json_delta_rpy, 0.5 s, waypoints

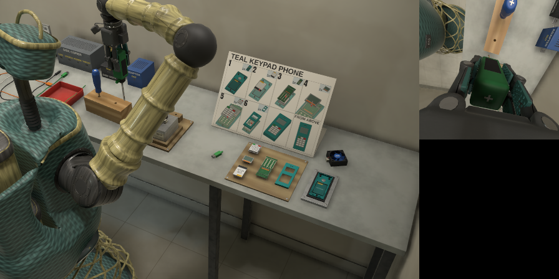R 470 67 279, 0 -1 -100, 99 10 0, 42. Base. Camera -521 -1082 1192, 61 45 -65, 60 -80 1

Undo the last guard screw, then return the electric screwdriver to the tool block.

{"arm": {"position": {"x": 3.3, "y": 56.8, "z": -17.3}, "rotation": {"roll": 0.4, "pitch": -0.2, "yaw": 0.0}, "grip": 0.27}}
